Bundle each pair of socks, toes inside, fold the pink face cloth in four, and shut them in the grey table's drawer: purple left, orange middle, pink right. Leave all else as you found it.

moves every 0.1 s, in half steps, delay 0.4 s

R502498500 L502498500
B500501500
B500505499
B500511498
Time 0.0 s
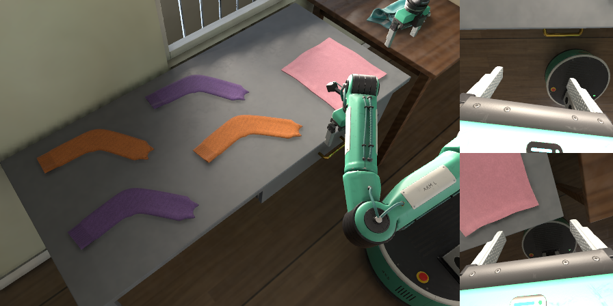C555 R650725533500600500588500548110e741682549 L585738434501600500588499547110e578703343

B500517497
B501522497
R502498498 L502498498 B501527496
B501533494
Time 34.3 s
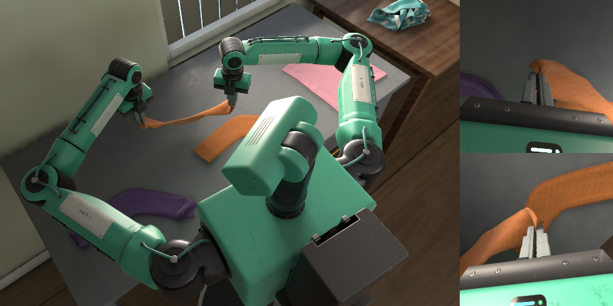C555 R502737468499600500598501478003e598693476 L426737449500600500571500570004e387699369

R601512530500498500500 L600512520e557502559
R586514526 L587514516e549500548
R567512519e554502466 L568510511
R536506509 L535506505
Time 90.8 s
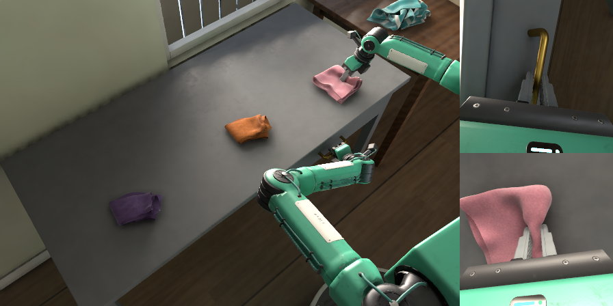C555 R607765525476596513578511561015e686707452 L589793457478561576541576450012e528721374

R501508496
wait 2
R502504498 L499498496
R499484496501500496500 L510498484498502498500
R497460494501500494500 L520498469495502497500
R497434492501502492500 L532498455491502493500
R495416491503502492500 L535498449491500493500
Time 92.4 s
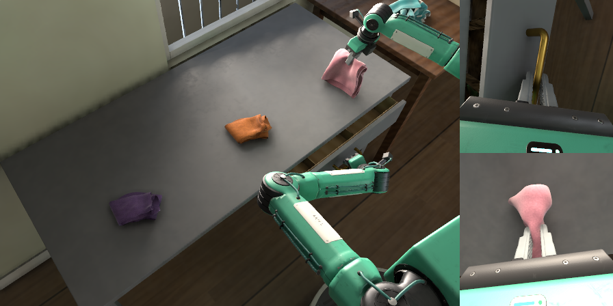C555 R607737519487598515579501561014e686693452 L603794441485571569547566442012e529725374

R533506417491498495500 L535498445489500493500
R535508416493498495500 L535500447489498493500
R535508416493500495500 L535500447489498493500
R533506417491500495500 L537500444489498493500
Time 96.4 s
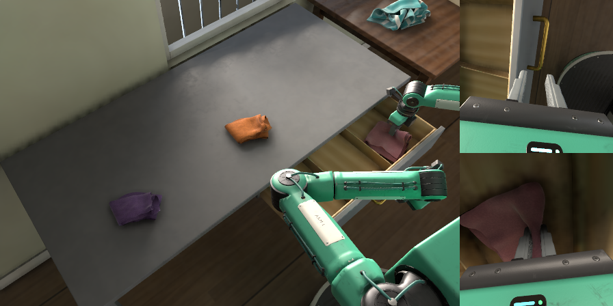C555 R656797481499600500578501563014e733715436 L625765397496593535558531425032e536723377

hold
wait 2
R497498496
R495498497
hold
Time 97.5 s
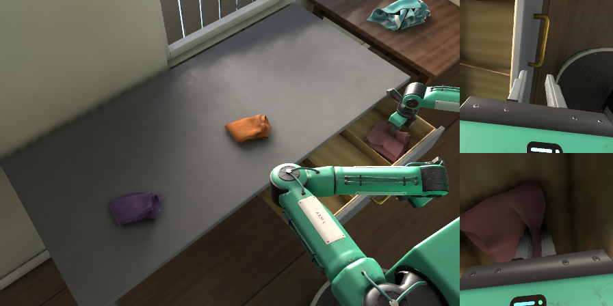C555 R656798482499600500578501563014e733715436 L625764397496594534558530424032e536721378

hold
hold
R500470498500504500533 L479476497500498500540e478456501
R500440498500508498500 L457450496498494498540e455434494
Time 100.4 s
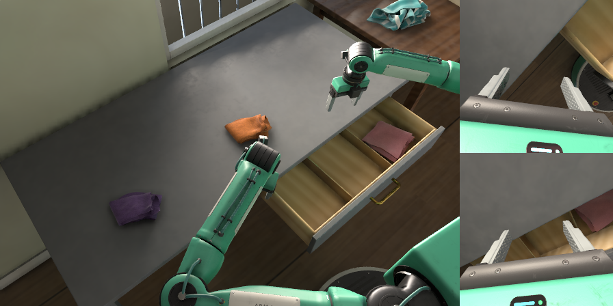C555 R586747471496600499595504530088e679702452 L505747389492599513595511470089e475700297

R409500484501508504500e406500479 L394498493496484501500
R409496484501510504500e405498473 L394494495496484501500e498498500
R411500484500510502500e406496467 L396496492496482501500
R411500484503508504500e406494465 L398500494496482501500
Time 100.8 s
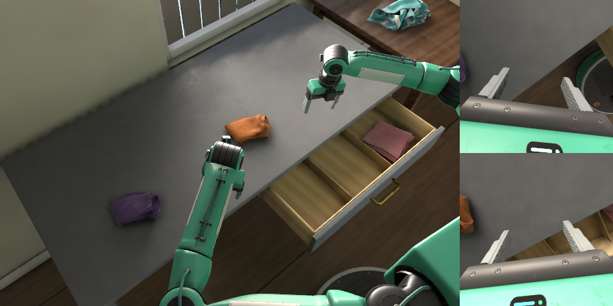C555 R566747468494600499597506524088e661701450 L482747387491599508598510482089e474700291

R409496484505508505500 L396496496496484503500e501502522
R411500484513508504500 L396500494496484503500e502500526
R413498486521508505500 L398498494496484503500e502494532
R429504486523508505500 L414504494496486503500e503502536
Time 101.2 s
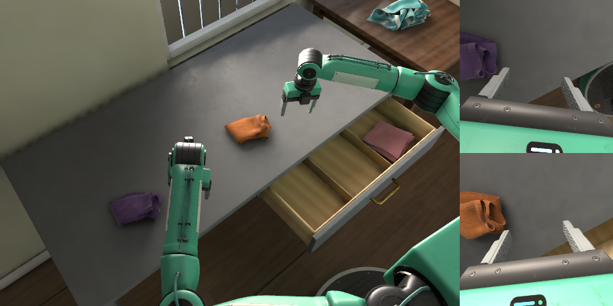C555 R546746465492600499598508518088e641699444 L458747386491600504599509494089e474699291

R444500492519506507500 L433500497496488503500e504498532
R471498496513504504500 L465498499
hold
L502496502
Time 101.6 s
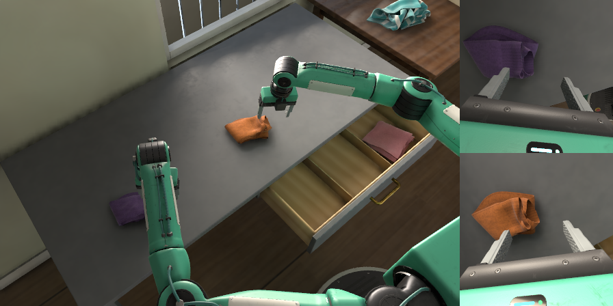C555 R527747461490599511599508513088e624696434 L437748384491600500599509505089e475699297

R504498499500500502500
hold
hold
hold
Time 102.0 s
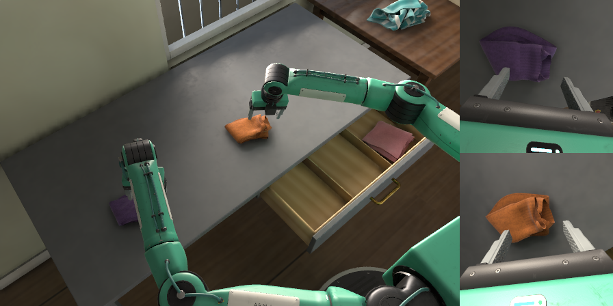C555 R523747461489598517599509511088e621696432 L432748384490600499599510508089e475698299

R506498499 L506496499
R508498499
L506496499
hold
hold
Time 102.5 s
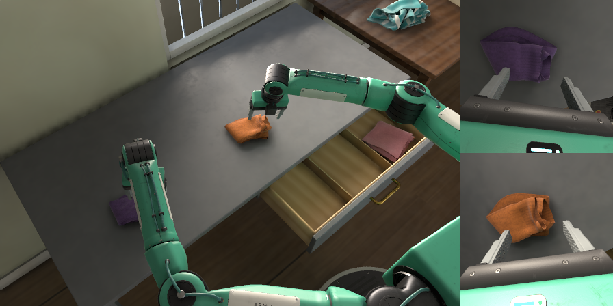C555 R523747461488598517599510511088e622696432 L432748384490599499599510508089e475698299

R496526501502498502500 L498526498
R492554503506498501500 L494552497
R491566505508498501500 L492566497
R492560503508498501500 L492560497502500502500
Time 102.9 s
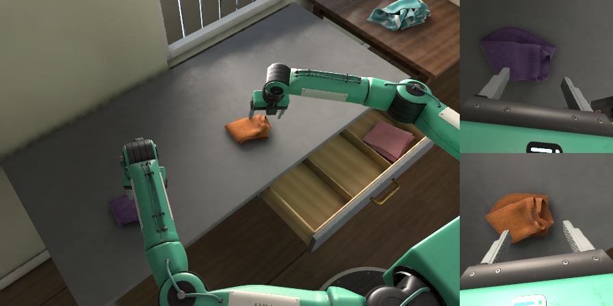C555 R524747461488598517599510511088e622696433 L433748384490599499599510508089e475698299

R498548502 L498546498
R502534500502500502500 L502532500
R504522499 L504522499
R504516499 L502514500
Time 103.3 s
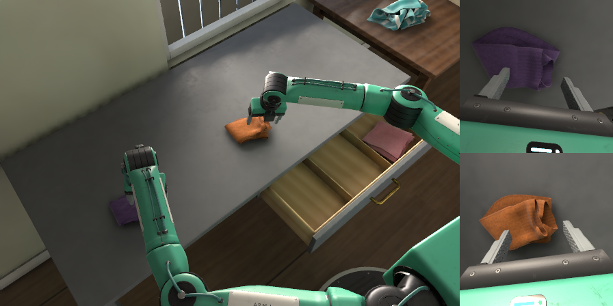C555 R522758462487597521599510513088e620703431 L431759384490599499599510508089e475703299

R502508500 L502508500
hold
hold
hold
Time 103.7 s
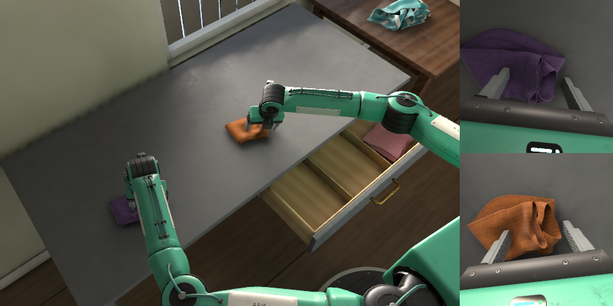C555 R521765462487597522599510514088e620706430 L430766383489599500599511508089e475706299

R504502499500500498460 L502504500500500498460
R504502499500500498460 L502504500500500498460
R502502500500500498460 L504504499499500496460
R504504499502500498490 L506506499499500496490
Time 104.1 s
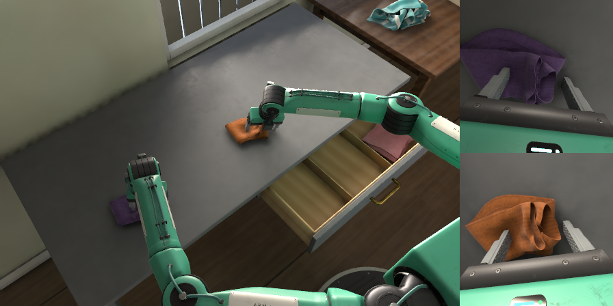C555 R521766462486596523598511514088e620707430 L430766383488599500599512508089e475706299

R504506499502500498490 L504508499497500496490
R504506501500500498490 L504508497498500498490
R504506501500500498490 L504510497500500498490
R504506499500500498490 L504510497499500496490
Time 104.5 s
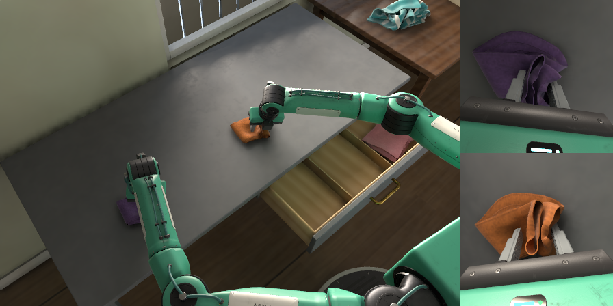C555 R521765462486596523598511514049e620707430 L430765383488599500599512509037e475706299

R504506501500500498490 L506510499497500496490
R504508501499500496490 L506510499498500498490
R504506501499500496490 L506510499500500498490
R504508499500500498490 L504512497499500496493
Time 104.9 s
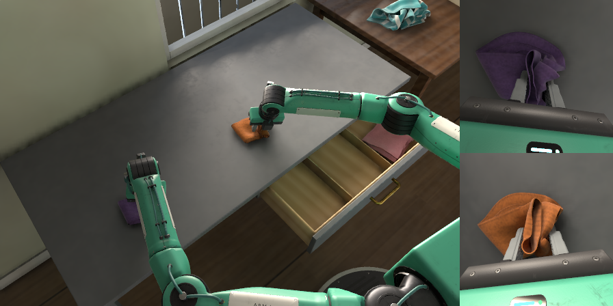C555 R521765462485596523598512514030e620707430 L430765383488599500599512509021e475706299

R504508499500500498490 L504510497497500496493
R504508499500500498492 L504510497498502498493
R504508499500500498493 L504512497498502498494
R504508499500502498494 L504510497500500498494
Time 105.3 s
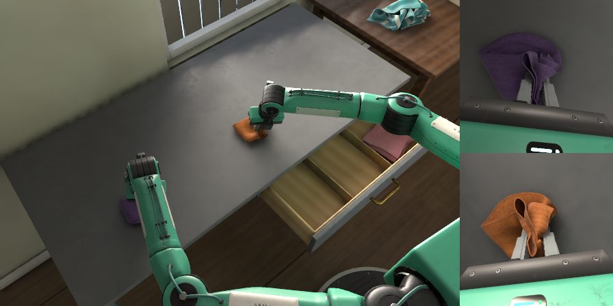C555 R521765462486596523598511514015e620707430 L430765384488599500599512509013e475706299

R504508499500502498494
R504508499500500498494
R502508500
hold
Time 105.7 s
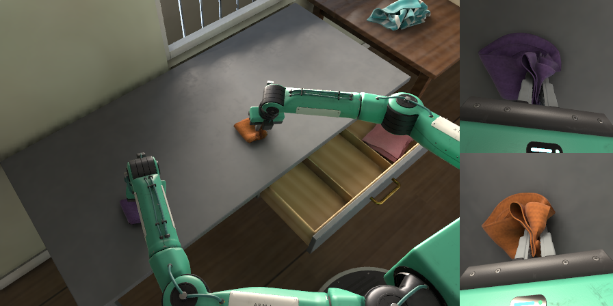C555 R521765462486596523598511514012e620707430 L430765384488599500599512508012e475706299

L502512498
hold
hold
hold
hold
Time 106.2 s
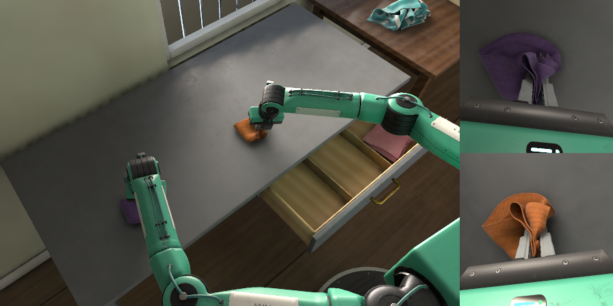C555 R521765462486596523598511514012e620707430 L430765384488599501599512509012e475706299

hold
R502484498501500496500 L500480498497500494500
R498460498505502493500 L497448496499500490500e498476516
R495436497507502491500 L498416498500500486500
R499420494509502491500 L508398499500498488500
R513418492507498491500e487452492 L545418506501494490500
R531430490505494489500e509454507 L581452513499490494500
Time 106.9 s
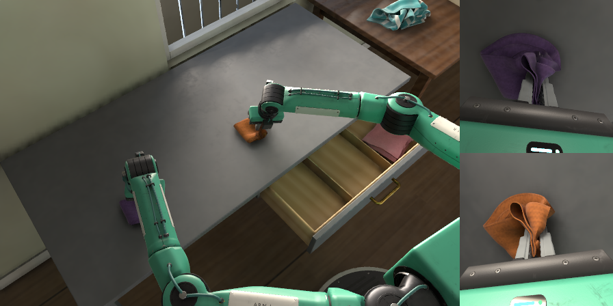C555 R520762462489596524599508514012e618704429 L429761384492600500599508509012e475704300

R555456486499490490500e539476531 L599480516500486498500
R574484480495488493500e561494548 L605494518500486498500
R582500478491486493500e574506550 L609502517500486498500e500502498
R582504478489484493500 L610504519500486498500
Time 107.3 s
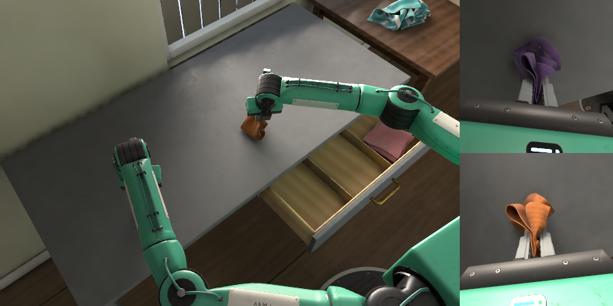C555 R522746461495596529599500516012e618694429 L437745385499600500599501513012e475698300

R582504478489484493500 L607504517502486498500
R582506478491486495500 L607506517502486498500
R582506478491486495500 L607502517500486500500
R582508478489484495500 L609502517500486500500
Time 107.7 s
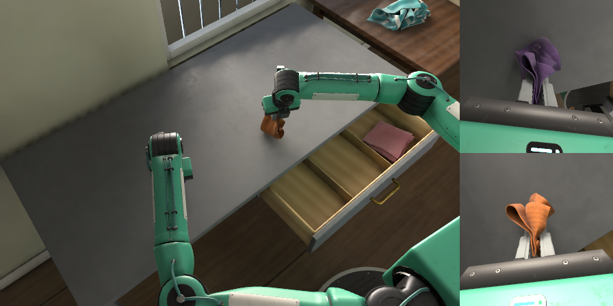C555 R538744457497597524597497526012e633694440 L459745389499600500597501523012e475699298

R582506478489484495500e570508525 L610504519500484498500e505506536
R582506478489484495500e570504521 L608504519500484498500e505500538
R582504476489482495500 L606502520500486500500
R582506476489482495500 L605502518500486500500
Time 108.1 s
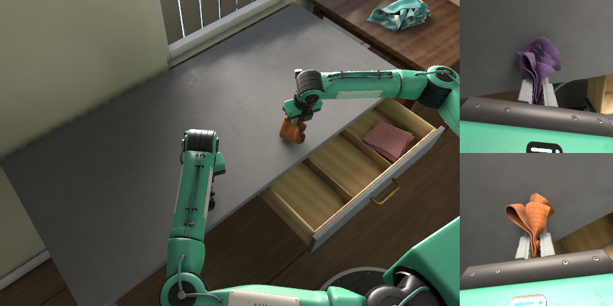C555 R555746452498598518593496536012e650696447 L482746393499600500595501533012e475701301

R582506478489484495500 L607502517502486500500
R580506479490484497500 L607502517502486498500
R582506478490484497500 L607502517500486498500
R582508478492484497500 L606502520500486500500e522502568
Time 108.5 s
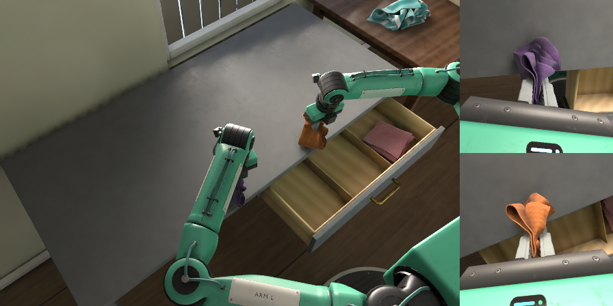C555 R572747448499599511588496547011e666697451 L504747398499600500590501543012e477701310

R576520477492484497500 L606502520500486500500e526502571
R565534477492486499500 L605502518500486500500e530506572
R549552477494492499500 L605508516500484500500e532510570
R531564479 L601516514502486500500e536514568
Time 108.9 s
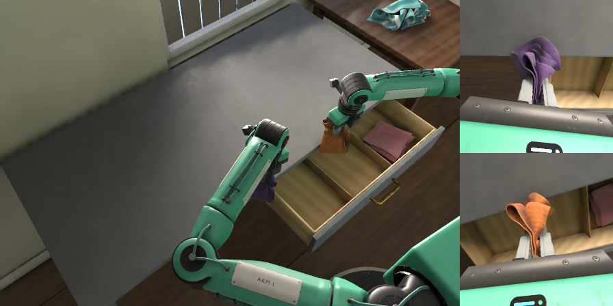C555 R587748444499600505583498556011e678699452 L524748401500600500586500550012e479703319

R518574481 L583540503502490498500e531526550
R510576486500498500500 L561568491500492498500e522540529
R507578493 L536590485e514550510
R506578499 L520600487
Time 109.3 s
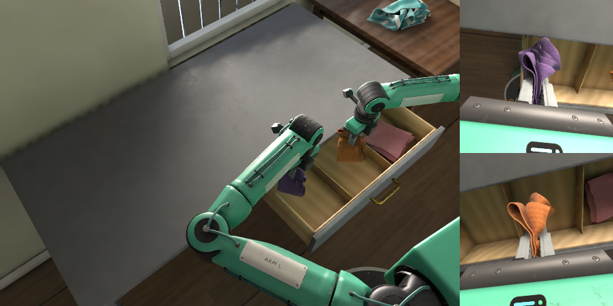C555 R600759439500600500578500562011e692705452 L549750406499600500580501560012e487704338

R511578507e507532493 L511602492502500500500
R518574512e513530492 L512602502
R527568520e521528491 L525596517
R534562524e529520492 L536588525
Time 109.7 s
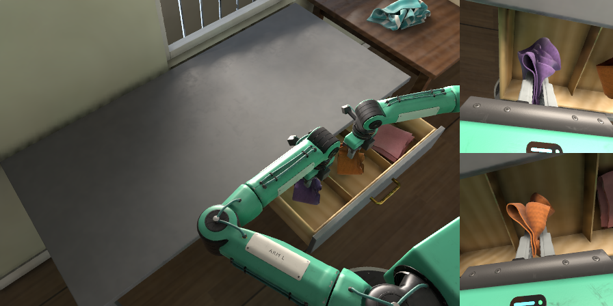C555 R602776438501600500578500562011e693713450 L559768404500600499578501563012e491714342

R532548524e525514492 L536566527
R525534519 L529546522
R516520512 L520530515
R511514507 L516520510
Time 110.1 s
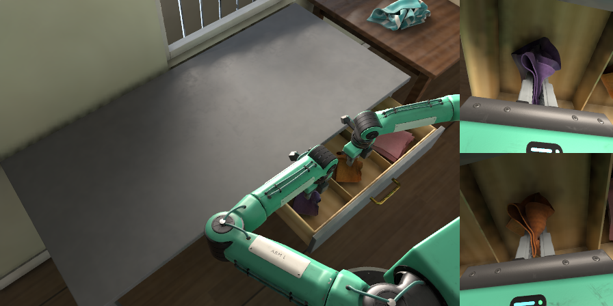C555 R607791442501600500578500562011e698719449 L563789407499600499578501562012e496725345

R505508503500498500500 L509510505
hold
R500498498
hold
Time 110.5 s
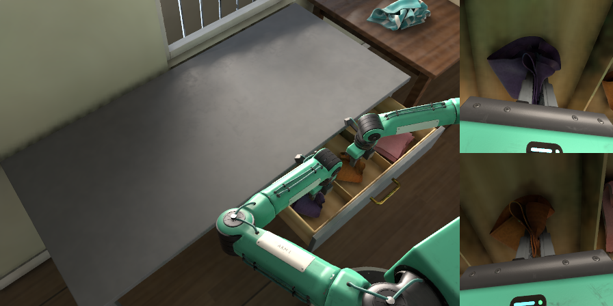C555 R611797445500600500578500562011e701721447 L568797411499600500578501562012e501729349

hold
L500498498500498498500
R498498498
hold
R498498498
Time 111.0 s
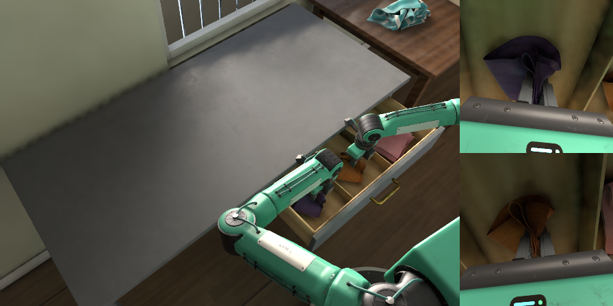C555 R611798445500600500578500563011e702721447 L569797411499600500578501562012e502730349

hold
hold
R500498498500500500540 L500498500500500500540
R500498498500500500540 L500498500500500500540
R500498498500500500539 L500498498500500500540
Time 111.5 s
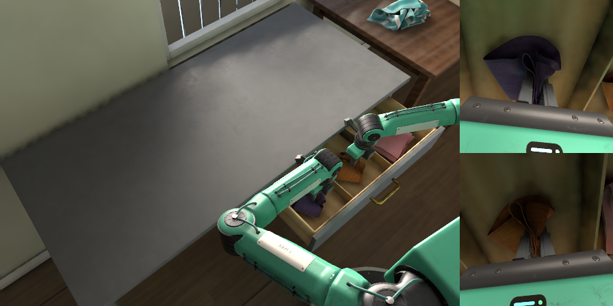C555 R611798445500600500578500563011e701721447 L569797411500600500578500563012e501730349

L502498498502500500526
hold
hold
hold
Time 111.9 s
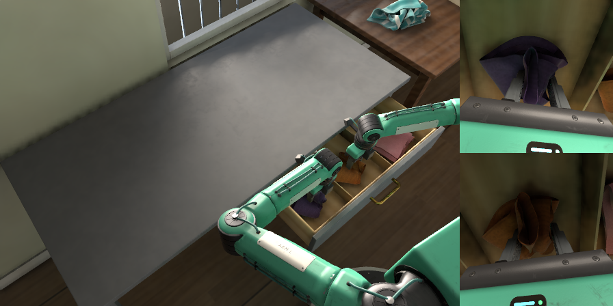C555 R611797445500600500578500563051e701721447 L569797411500600500578500562049e502730349

hold
hold
L498498498
L495500497
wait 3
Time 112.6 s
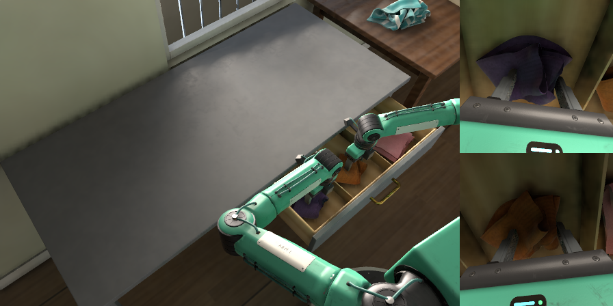C555 R611797445500600499578500563064e701721447 L569797411500600500578500562065e501730349

R500472498 L500468498
R500444498 L500436498
R502422498 L500410500500498502500e492454513
R502416498502500500500 L502400498e492448515
R502410500 L511398492e496452515
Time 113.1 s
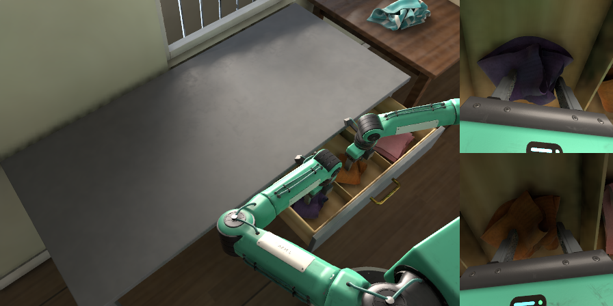C555 R611797445500600499578500563064e701720448 L568797411500600500578500562065e501729348

R506410501 L522408483500500502500e500456516
R521416509500500500500 L548436465505500505500
R541426519 L570466450509500507500
R558442528e555468488 L582488440509500507500
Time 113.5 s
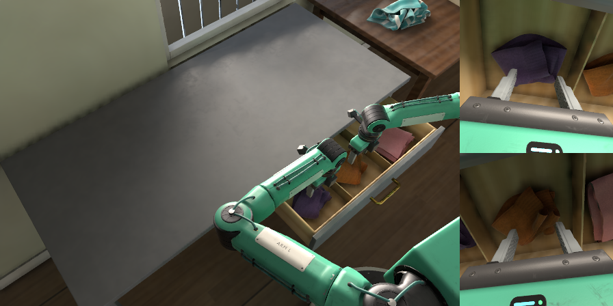C555 R611781445500600500578500563064e703713449 L569778411499600500577500563065e499719351

R566454535e562472483 L582496440509500507500
R570462539e566480479 L584500440509500507500
R572464538e559480478 L583506442509500507500
R572464536 L574526449509500507500
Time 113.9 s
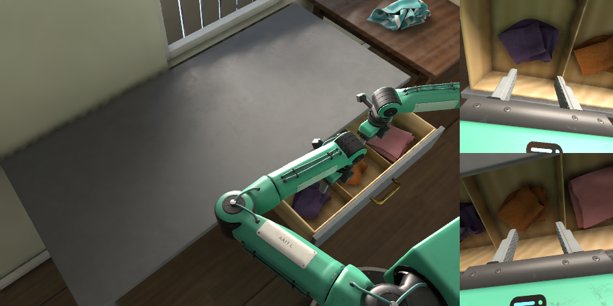C555 R617764448500600501578500563064e712705447 L580766403496600505577500563065e503715357

R570462537 L557550458511500509500
R566464535 L531568475511500509500
R559468530 L511576490509502507500
R546476524 L500566500506500503500e507528493
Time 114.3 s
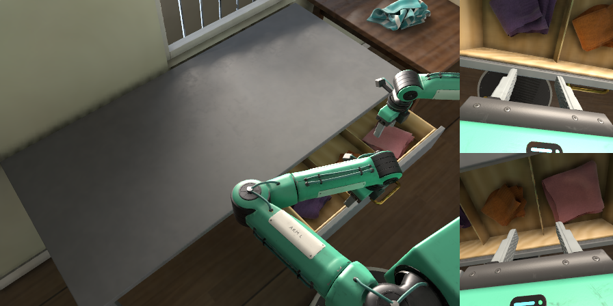C555 R632756457500600500578500563064e726701442 L598767391490599512577500563065e515719367

R533482518 L498548500504500501500e501516494
R517488508 L498524500502500502500
L500508498
R500498498
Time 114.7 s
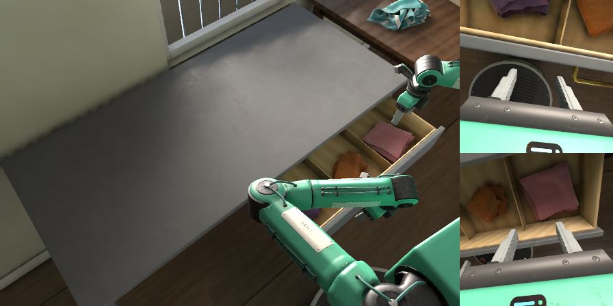C555 R645749464500600500578500563064e735698437 L604782387484597518578501563065e521726368

hold
L496498503502500500500
L481498521506500503500
L462498544509500507500
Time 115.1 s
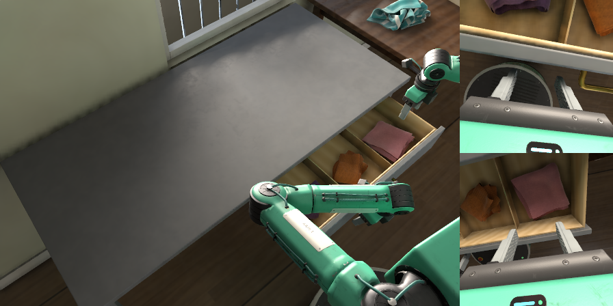C555 R649748466500600500578500563064e737698436 L604787387483597520578501563065e521727368

L448498562512500510500
L436498578516500514500e475468493
L433498582518502514500e475464493
L435498582518502514500e477468493
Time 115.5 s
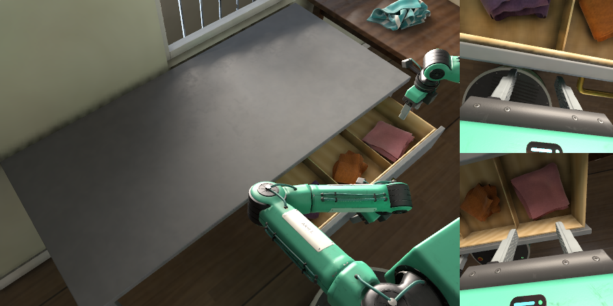C555 R649748466500600500578500563064e737698436 L601787390482596522578500563065e521727368

L436498580518502514500e483474494
L434496580520500513500e485478494
L434496580520500513500e489484495
L438496577518502516500e494486499
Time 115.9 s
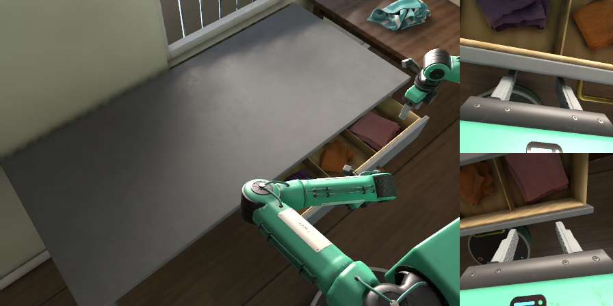C555 R649748466500600501578500563064e737698436 L587787408472590534578500563065e515719366

L443496571518502514500e496486501
L452498559516500512500e498492500
L462498544511500509500e500498500
L472498532509500507500e500494502
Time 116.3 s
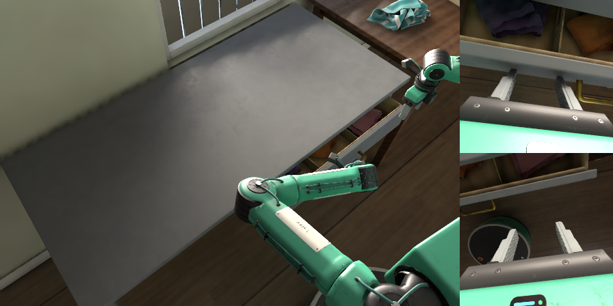C555 R649748466500600500578500563064e737698436 L573787425464581545578500563065e512716365

L481498523507500505500e503494504
L488498516505500503500e502500502
L491498509
L493498507502502502500
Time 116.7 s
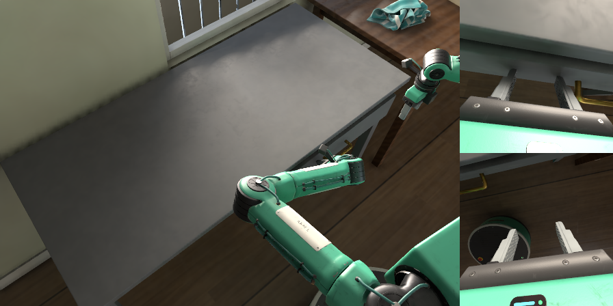C555 R649748466500600501578500563064e737698436 L564787436458574552578500563065e512714365

hold
hold
hold
hold
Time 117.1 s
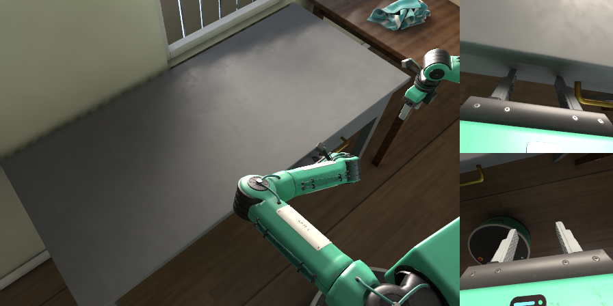C555 R649748466500600501578500563064e737698436 L562787439457572554578500563065e512714365

L498498500
hold
L496498503
L496498503
L500498498
hold
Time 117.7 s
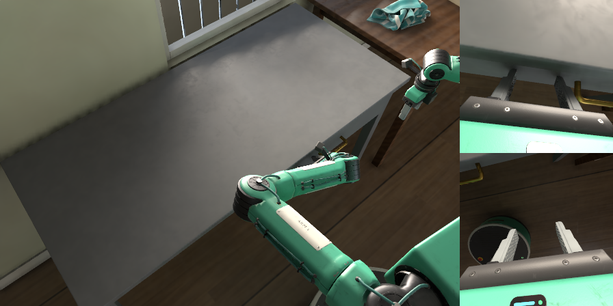C555 R649748466500600500578500563064e737698436 L562787439457572554578500562065e512714365

hold
hold
hold
hold
L517486475498500498500
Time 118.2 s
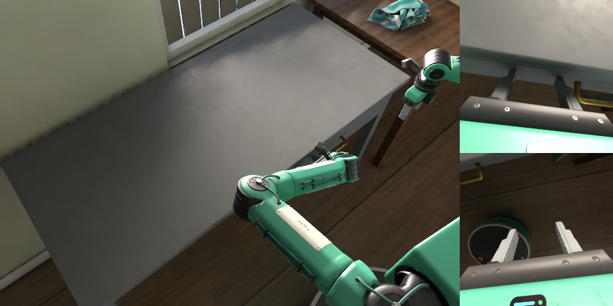C555 R649748466500600500578500563064e737698436 L562787439457572554578500562065e512714365

L534472451495500495500
L545458433491500491500e496482501
L544448425486500490500
L534436425482500488500
L518430427480500485500
L508434438482500486500e469466478
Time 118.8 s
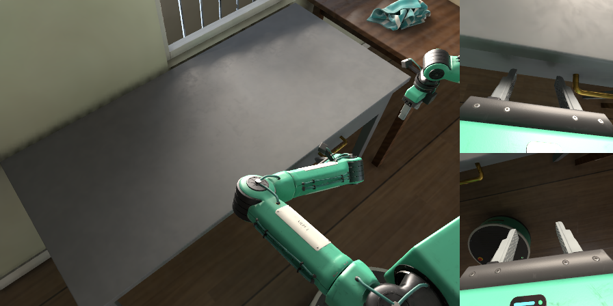C555 R649748466500600500578500563064e737698436 L567783433459575552578500562065e511712365

L501448451486500490500e477468483
L500468472491498493500e484482488
hold
hold
